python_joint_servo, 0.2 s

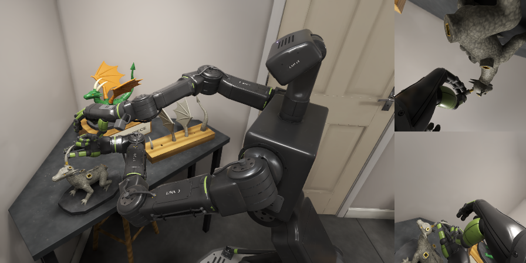R joints 100 -10 -94 72 -145 62 -95, 584 225 284, 46 22 -86, 83 25 50, 40, tips 15 19 124, 23 74 125, 6 74 125, -10 40 66, -21 39 60. L joints 58 20 -69 77 -33 -96 -24, 631 270 203, 18 95 26, -95 10 30, 5, tips 15 -36 125, 24 -56 126, 6 -56 125, -10 -43 56, -22 -42 51. Torso joints 401. Base. Camera -29 664 771, 37 -74 -55, -87 -49 8
right.servo_j([1.739, -0.170, -1.645, 1.259, -2.534, 1.082, -1.657])
right.gripper.move(0.040)
right.move_thumb(0.015, 0.019, 0.124)
right.move_index(0.023, 0.074, 0.125)
right.move_middle(0.006, 0.074, 0.125)
right.move_ring(-0.010, 0.040, 0.066)
right.move_little(-0.021, 0.039, 0.060)
left.servo_j([1.015, 0.347, -1.210, 1.351, -0.571, -1.674, -0.423])
left.gripper.move(0.005)
left.move_thumb(0.015, -0.036, 0.125)
left.move_index(0.024, -0.056, 0.126)
left.move_middle(0.006, -0.056, 0.125)
left.move_ring(-0.010, -0.043, 0.056)
left.move_little(-0.022, -0.042, 0.051)
torso.move(0.401)
base.move(0.000, 0.000, 0.000)

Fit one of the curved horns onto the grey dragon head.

right.move_index(0.023, 0.075, 0.125)
right.move_ring(-0.010, 0.040, 0.067)
right.move_little(-0.021, 0.039, 0.059)
left.servo_j([1.007, 0.351, -1.211, 1.354, -0.574, -1.673, -0.417])
left.gripper.move(0.000)
left.move_thumb(0.017, -0.046, 0.122)
left.move_index(0.023, -0.050, 0.124)
left.move_middle(0.006, -0.053, 0.123)
left.move_ring(-0.011, -0.043, 0.056)
left.move_little(-0.021, -0.042, 0.051)
